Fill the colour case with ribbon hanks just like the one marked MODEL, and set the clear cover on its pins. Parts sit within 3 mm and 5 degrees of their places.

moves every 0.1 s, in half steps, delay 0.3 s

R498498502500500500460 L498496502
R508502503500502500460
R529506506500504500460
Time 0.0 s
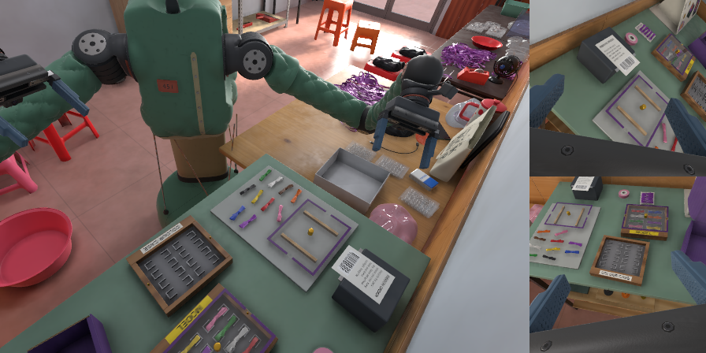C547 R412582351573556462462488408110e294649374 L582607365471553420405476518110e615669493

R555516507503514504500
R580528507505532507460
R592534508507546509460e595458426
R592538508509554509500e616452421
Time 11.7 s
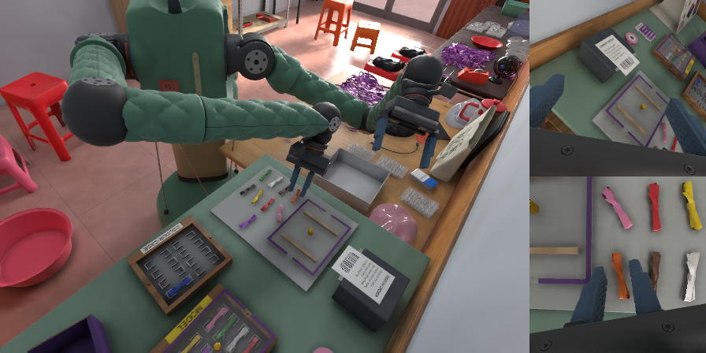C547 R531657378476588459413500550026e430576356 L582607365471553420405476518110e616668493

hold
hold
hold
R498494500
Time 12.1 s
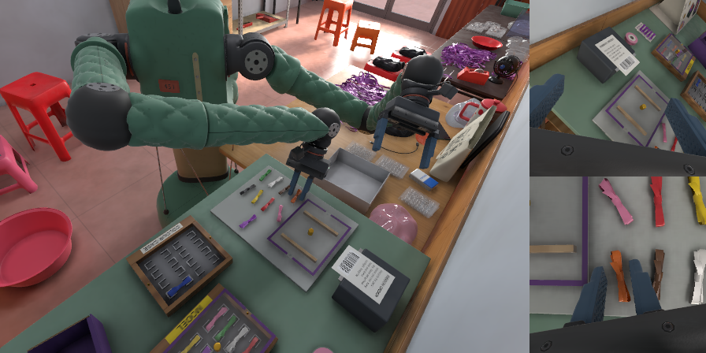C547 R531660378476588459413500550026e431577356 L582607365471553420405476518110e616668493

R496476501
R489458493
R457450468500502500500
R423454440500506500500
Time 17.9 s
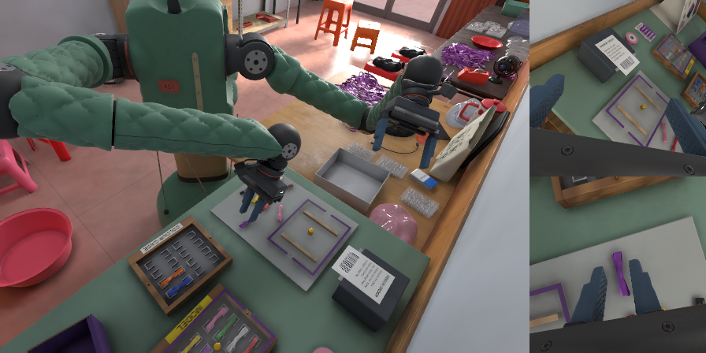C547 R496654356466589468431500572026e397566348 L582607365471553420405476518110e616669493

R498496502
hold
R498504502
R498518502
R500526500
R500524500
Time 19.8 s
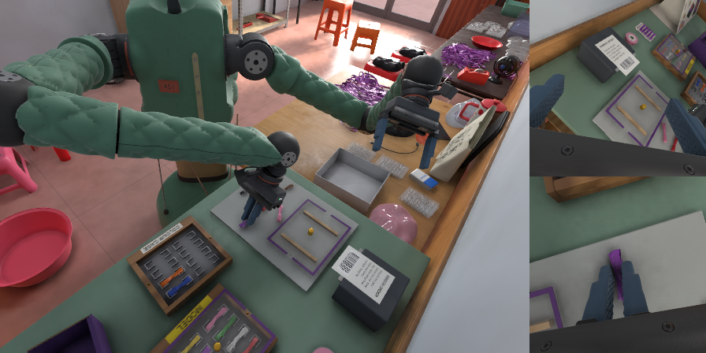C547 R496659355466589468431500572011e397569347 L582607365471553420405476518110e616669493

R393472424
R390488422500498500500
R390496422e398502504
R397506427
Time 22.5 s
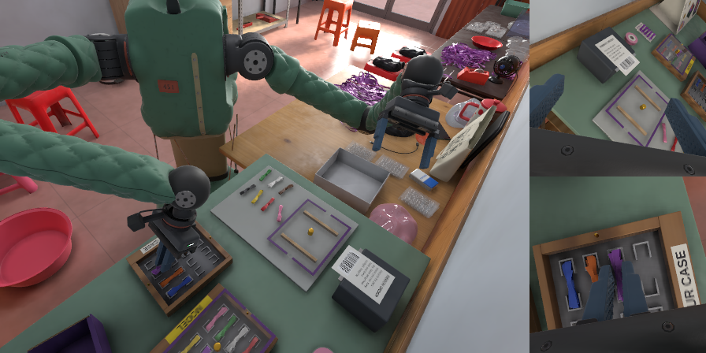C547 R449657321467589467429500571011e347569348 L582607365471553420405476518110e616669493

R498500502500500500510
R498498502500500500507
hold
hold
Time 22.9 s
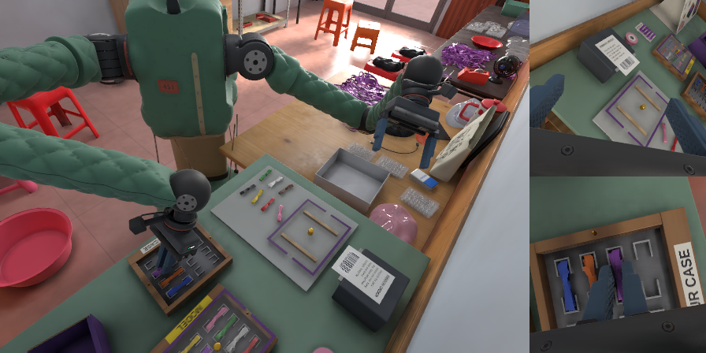C547 R449659321467589467429500571011e347570348 L582607365471553420405476518110e616669493

hold
hold
R498478500e508490501
R503460506
R529448532500496500500
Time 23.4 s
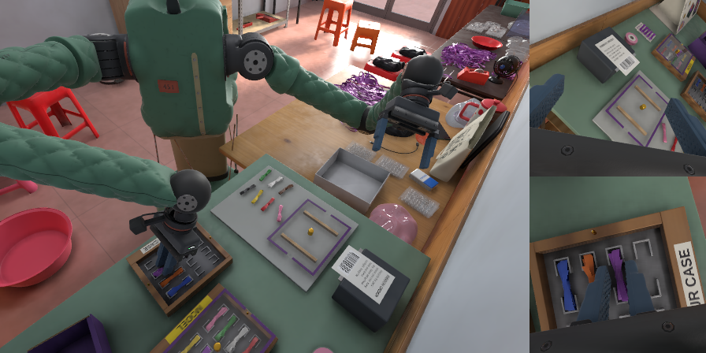C547 R449659321467589467429500571018e347570348 L582607365471553420405476518110e616669493

R555454563500492500508
R571462579500490500500
R580474586500488500500e582484495
R581486588502486500500e588488496
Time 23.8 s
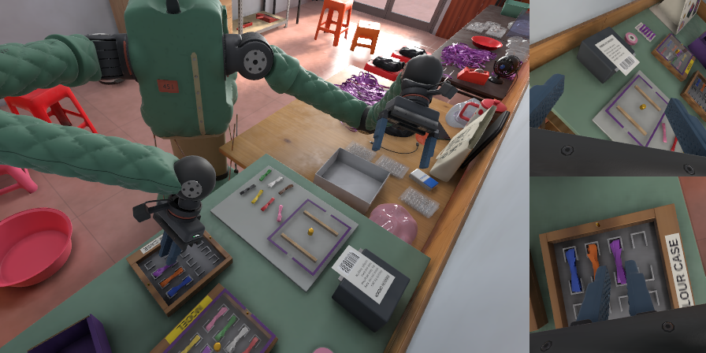C547 R454651326468589467428500569018e349566349 L581607365471553420405476518110e615669493

R579492588502486500500e590494496
R581496590500484498500
R581500588500486498500
R583504590502486500500
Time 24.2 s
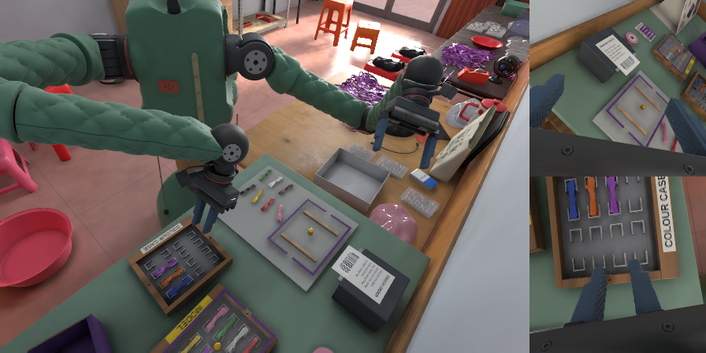C547 R472647344471589464421499562026e365561348 L582607365471553420405476518110e616669493

R581508588502486500500
R574516581500488498500
R562522568500490498500
R539522545e562516508
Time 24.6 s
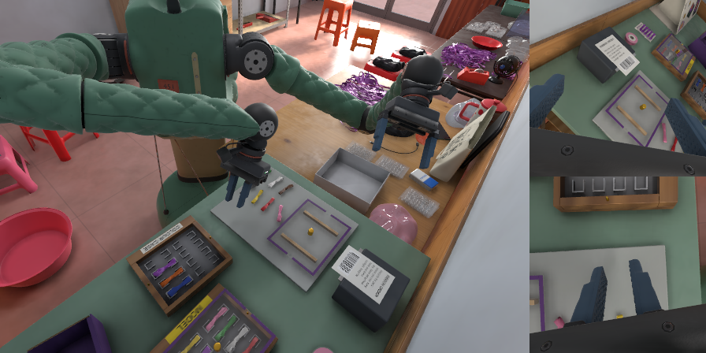C547 R488647361475589462416500554026e385561349 L582607365471553420405476518110e615669493

R520520526
R506510511
hold
R498498500
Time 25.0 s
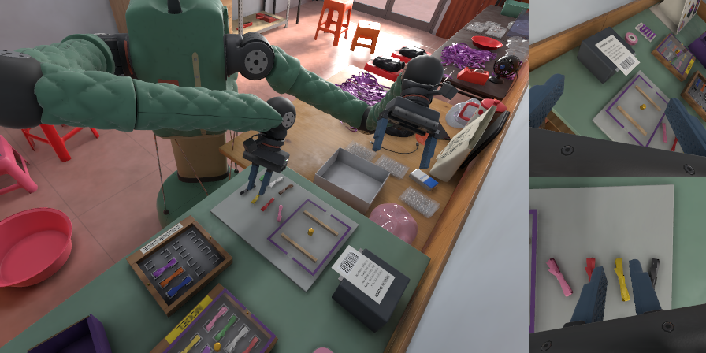C547 R502653376478589460412500548026e403563351 L582607365471553420405476518110e616668493

hold
R498500502
R498512502
R498526502500502500500
R498526502
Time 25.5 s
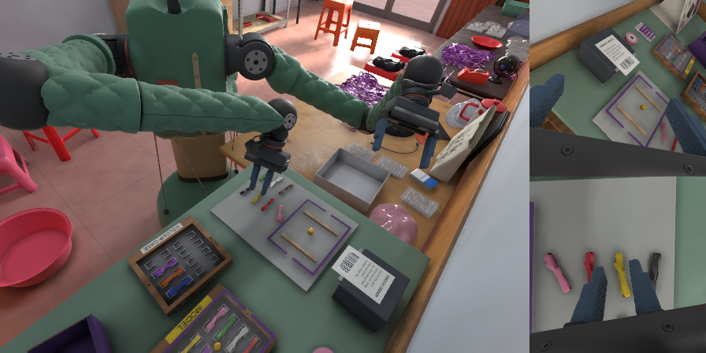C547 R503654377478589460412500548026e405564351 L582607365471553420405476518110e616669493

R498520502
R496510503
R496504503500500500474
hold
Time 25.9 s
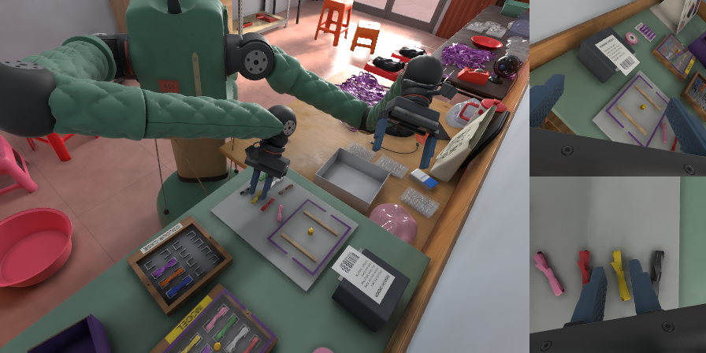C547 R503659377478589460413500549026e406566350 L582607365471553420405476518110e616669493

hold
hold
hold
hold
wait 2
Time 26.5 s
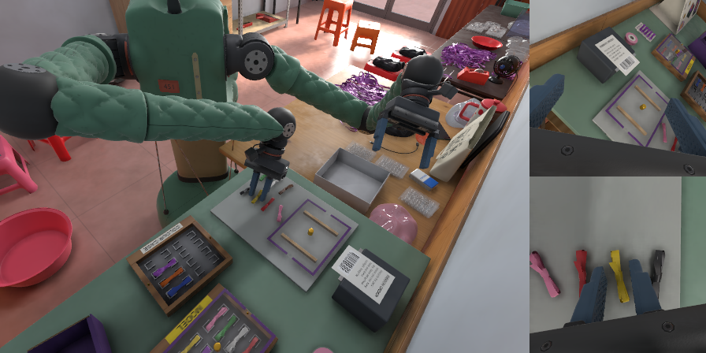C547 R502660377478589460413500549026e406567350 L582607365471553420405476518110e616669493

R498494500
R498478500
R492460497
R464452475500504500500
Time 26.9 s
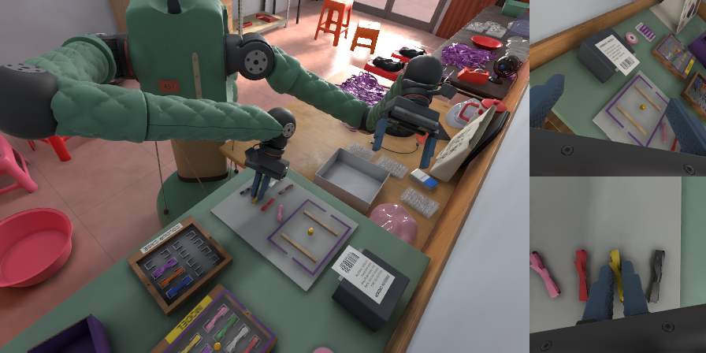C547 R502660377478589460413500549011e406567350 L582607365471553420405476518110e616669493

R434452446500508500500
R418464429500510500500
R409476424500512500500
R407486424500514500500e402498493
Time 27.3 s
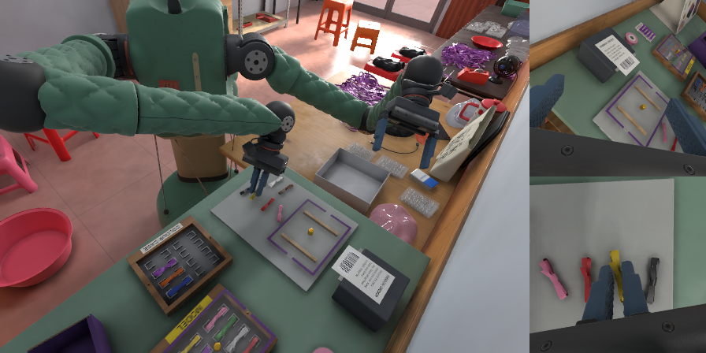C547 R499654374477589461413500550011e401564350 L582607365471553420405476518110e616669493

R409490424500514500500e405500497
R408494422500514500500e409504500
R405498422498514500500e407514501
R407502424498514500500e413520502
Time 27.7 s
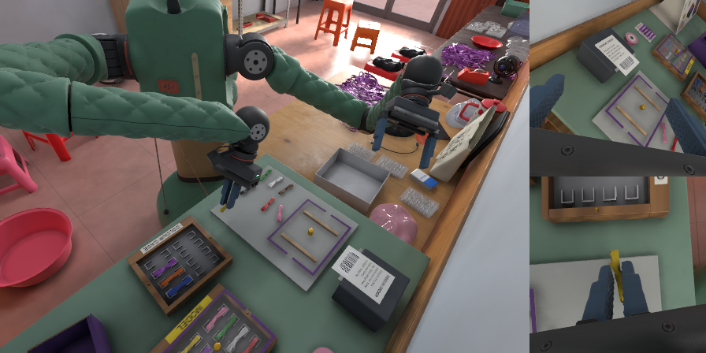C547 R480648358474589463418500557011e378561348 L581607365471553420405476518110e616669493

R407510424500514502500e422518505
R416516431500512502500
R427520439498508500500
R450522460498504500500
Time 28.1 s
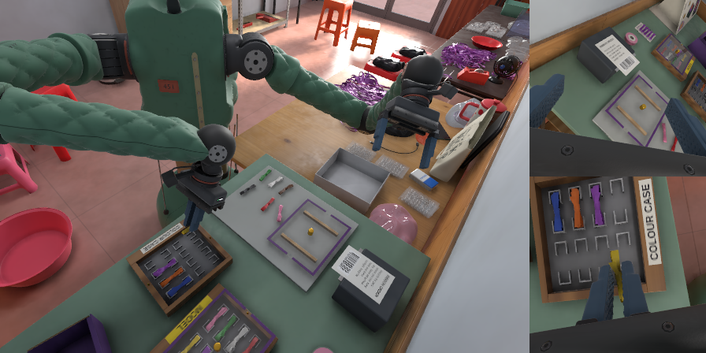C547 R460648340471589466424500566011e355562349 L582607365471553420405476518110e616669493

R473520479
R491510493
R498502500
hold
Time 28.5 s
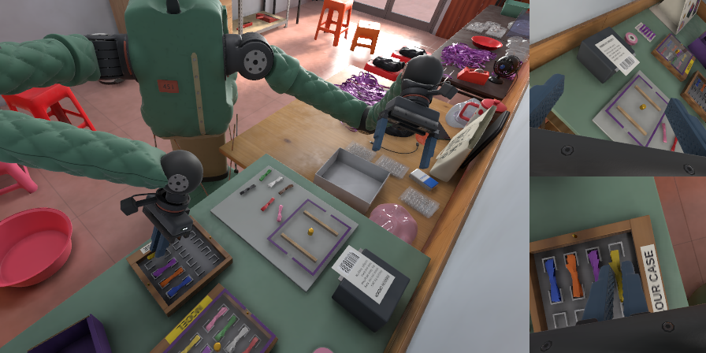C547 R445653327468589468429500570011e342566350 L581607365471553420405476518110e615669493

hold
hold
R498502502
R498506502
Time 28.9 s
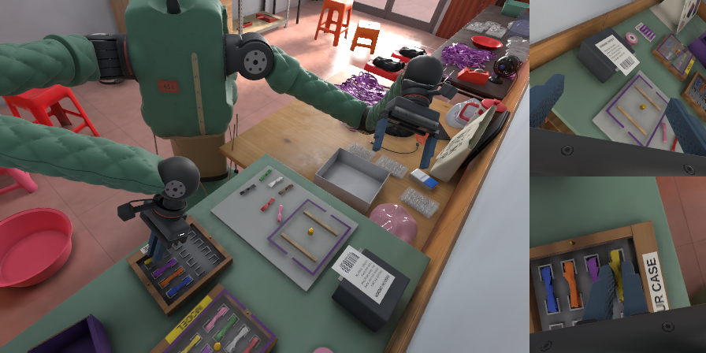C547 R444655326468589468429500570011e341567350 L582607365471553420405476518110e615669493

R498508502
R498508502
R498510502
R498510502
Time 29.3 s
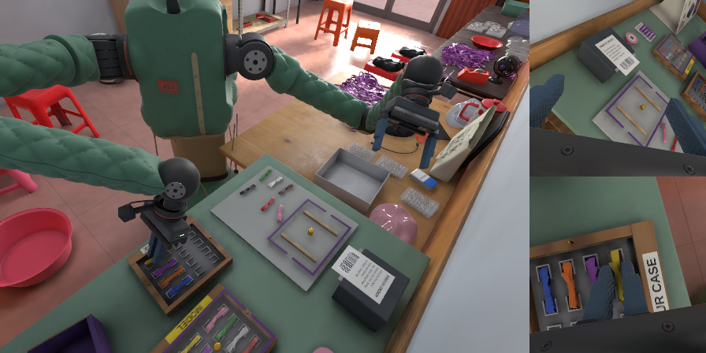C547 R444656326468589468429500570011e341568350 L582607365471553420405476518110e615669493

R498506500
R498500500500500500510
R498498502500500500507
hold
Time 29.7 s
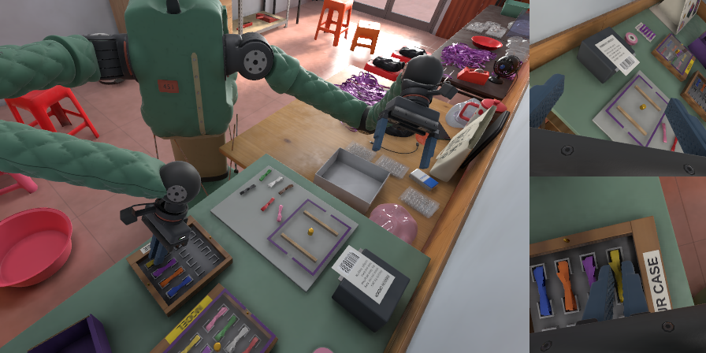C547 R444659326468589468429500570011e342569349 L582607365471553420405476518110e615669493

hold
hold
hold
R498478502
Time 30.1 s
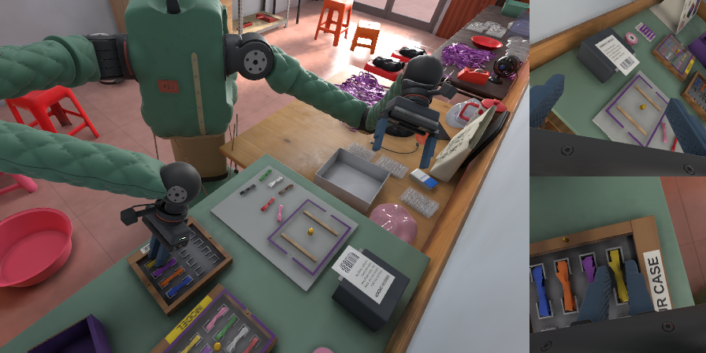C547 R444659326468589468429500570018e342570349 L582607365471553420405476518110e615669493

R505458505e511478505
R536448527
R572452551500496500508
R593464562500494500500
R598478565500494500500e603488488
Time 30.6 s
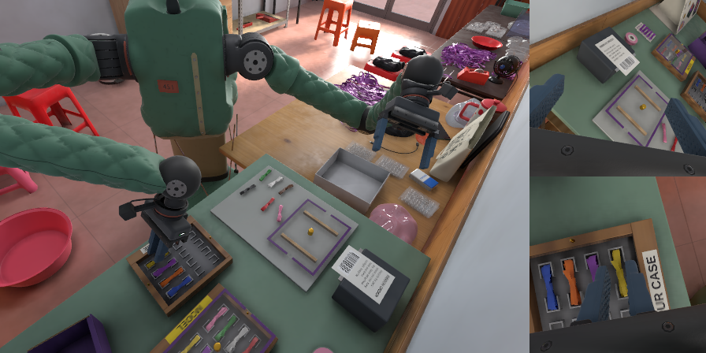C547 R444655327468589468429500570018e342567350 L582607365471553420405476518110e615669493

R600486569500494500500e612490491
R596490568498494500500
R601496571498492500500
R601500571500492500500
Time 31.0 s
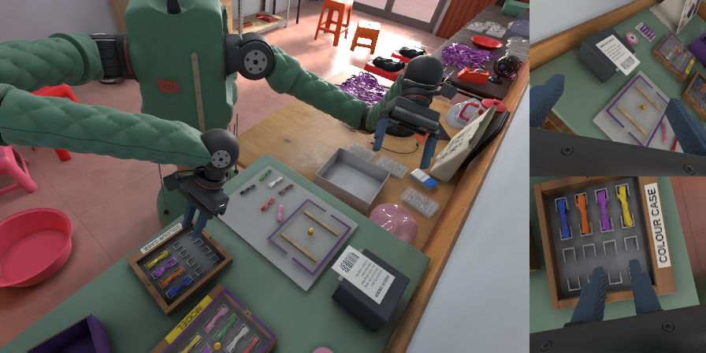C547 R466647341469589466426499567026e360562349 L582607365471553420405476518110e615669493

R601504571500492500500
R596508568500494500500
R589514562500494498500e611516515
R576522554
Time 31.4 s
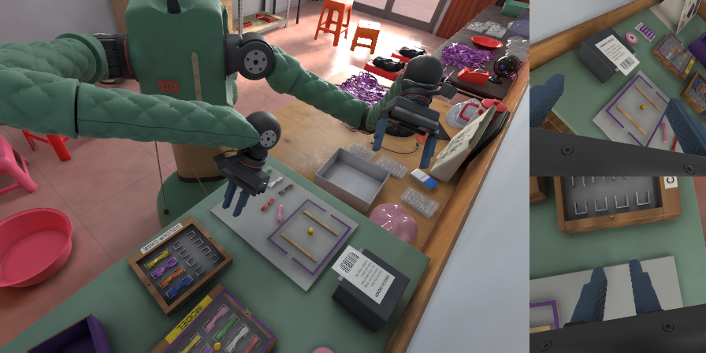C547 R489647356470588464422499563026e384561349 L582607365471553420405476518110e616669493

R549522536500498498500
R527520521500498500500
R509512509
hold
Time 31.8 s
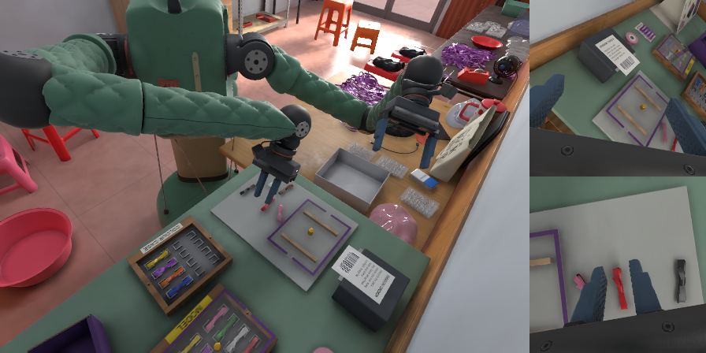C547 R507651369471588463420499560026e407563352 L582607365471553420405476518110e616668493

hold
hold
R498512502500502498500
R496526503
R496528503500502500500
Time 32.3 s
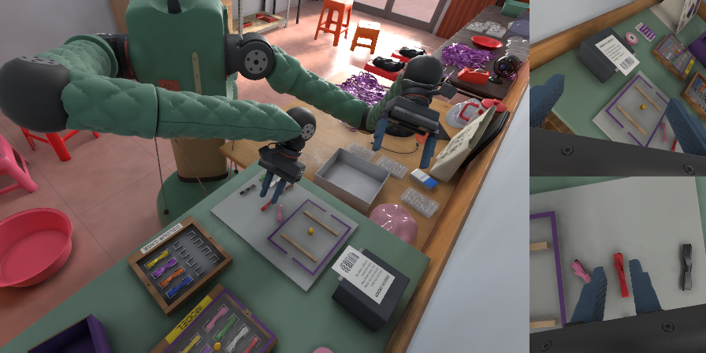C547 R510654370471588463420499560026e412565352 L582607365471553420405476518110e616668493

R498518500
R498510500
R498504502500500500474
hold
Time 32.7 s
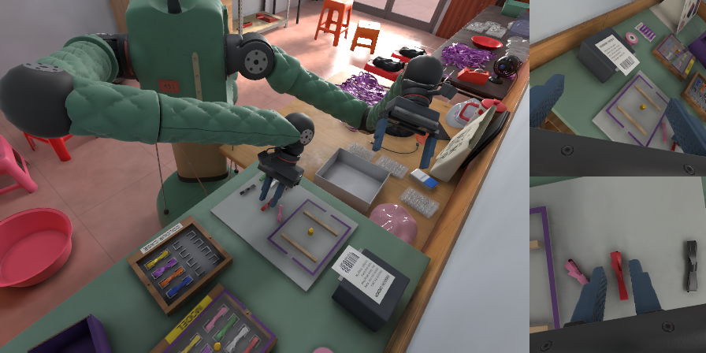C547 R510658370471588463421500561026e412568351 L582607365471553420405476518110e616668493

hold
hold
hold
hold
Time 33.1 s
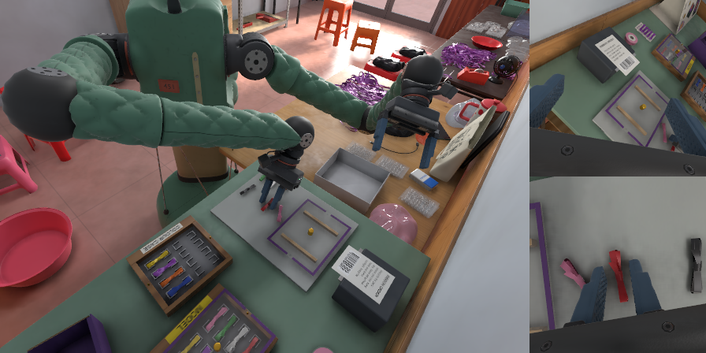C547 R510660370471588463421500561021e413569351 L582607365471553420405476518110e616668493

R498494500
R498478500
R494462497
R474452473500502500500
R452448444500504500500
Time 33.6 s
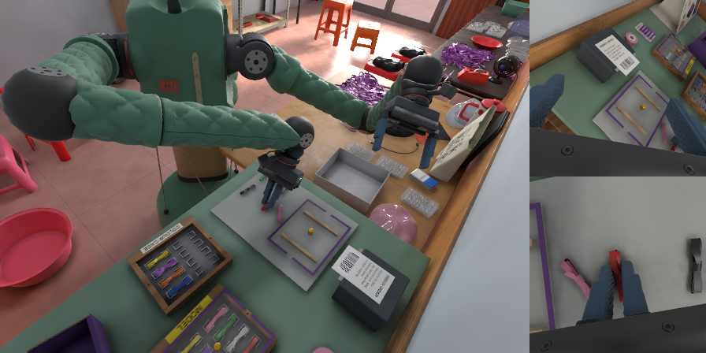C547 R510660370471588463421500561011e413569351 L582607365471553420405476518110e616668493

R435458422500506500500
R427474413500508500500
R425486409500508500500
R427492411498508500500
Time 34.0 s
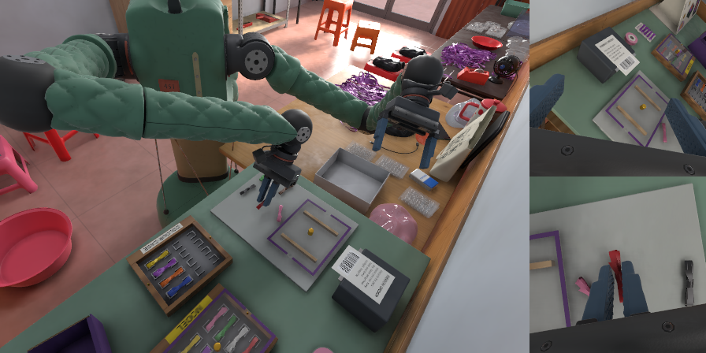C547 R505651364471588464422500562011e405564351 L582607365471553420405476518110e616668493

R429500413498508500500
R429506413498506500500
R435516422500506500500e449516493
R442522431500506500500
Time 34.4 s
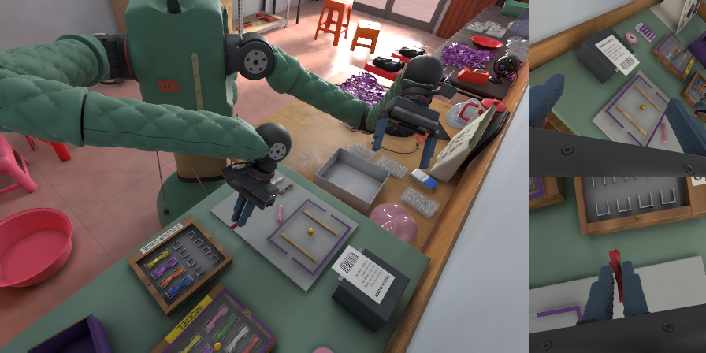C547 R491648346469589465425499566011e386563348 L581607365471553420405476518110e616669493

R461524455
R481522480
R493512495
hold
